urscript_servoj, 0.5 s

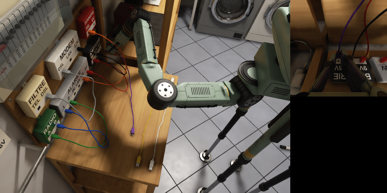R joints -30 96 74 97 -65 -91 -64, 853 -159 161, 58 0 -82, -1 100 0, 12. Torso joints 598. Base. Camera 540 638 873, 9 -60 -79, -97 -22 6
servoj([-0.5220, 1.6676, 1.2845, 1.6855, -1.1382, -1.5900, -1.1164])
rq_move(230)
set_torso([0.598])
set_base([0.000, 0.000, 0.0000])

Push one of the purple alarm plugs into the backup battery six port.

servoj([-0.5047, 1.6641, 1.2880, 1.6385, -1.1304, -1.5765, -1.0870])
rq_move(255)
